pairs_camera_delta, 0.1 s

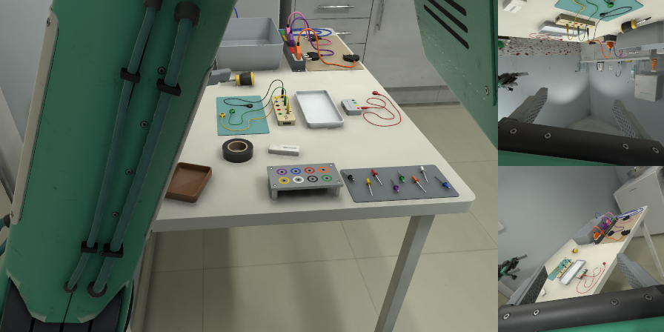R 545 -253 758, -78 -30 54, 59 -10 80, 110. L -81 -195 720, 72 -27 64, -64 -61 46, 102. Camera 447, 0 -81 -58

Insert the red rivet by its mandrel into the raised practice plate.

R: position x=+0 y=+0 z=+0 | L: position x=+36 y=+2 z=-5 rotation rx=+3.0 ry=-0.6 rz=+9.4 grip=-9
